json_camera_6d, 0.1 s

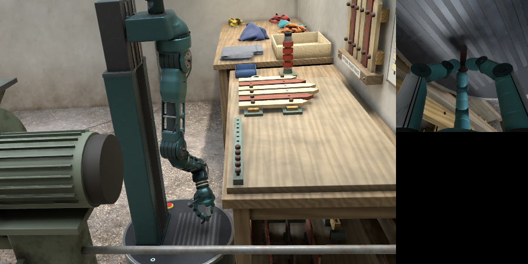R 38 393 1754, 9 91 41, -29 -37 88, 11, tips 0 -12 151, 13 8 152, -12 7 152. Base. Camera 1401, -9 -91 -42
{"arm": {"position": [0.038, 0.393, 1.754], "rotation": [-0.952, 0.200, -0.231, -0.293, -0.372, 0.881], "gripper": 0.011, "thumb": [0.000, -0.012, 0.151], "index": [0.013, 0.008, 0.152], "middle": [-0.012, 0.007, 0.152]}, "base": [0.000, 0.000, 0.000]}

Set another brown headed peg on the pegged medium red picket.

{"arm": {"position": [0.037, 0.384, 1.750], "rotation": [-0.952, 0.201, -0.232, -0.293, -0.372, 0.881], "gripper": 0.000, "thumb": [0.000, -0.007, 0.148], "index": [0.003, 0.002, 0.146], "middle": [-0.002, 0.001, 0.147]}, "base": [0.000, 0.000, 0.000]}
